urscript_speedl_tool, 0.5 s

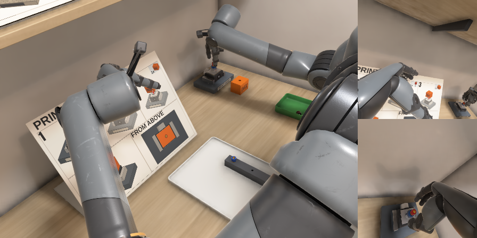R 89 573 1064, -1 100 1, -14 -1 99, 45, tips 17 16 124, 26 78 125, 6 78 125, -13 40 66. L -134 376 626, 39 56 73, 86 5 -50, 96, tips 17 13 122, 29 -106 123, 6 -107 125, -18 -107 121. Base. Camera 684, -5 63 78, 100 7 0

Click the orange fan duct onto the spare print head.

speedl(in_tool([-0.055, -0.058, 0.003, -0.33, 0.44, 0.52]), a=5) # right
rq_move(21) # right
set_thumb([0.000, -0.029, 0.000]) # right
set_index([0.003, 0.028, 0.000]) # right
set_middle([0.000, 0.028, 0.000]) # right
set_ring([0.000, 0.000, 0.000]) # right
speedl(in_tool([0.001, -0.001, 0.001, 0.00, 0.00, 0.00]), a=5) # left
rq_move(0) # left
set_thumb([0.000, 0.000, 0.000]) # left
set_index([0.000, 0.000, 0.000]) # left
set_middle([0.000, 0.000, 0.000]) # left
set_ring([0.000, 0.000, 0.000]) # left
set_base([0.000, 0.000, 0.002])
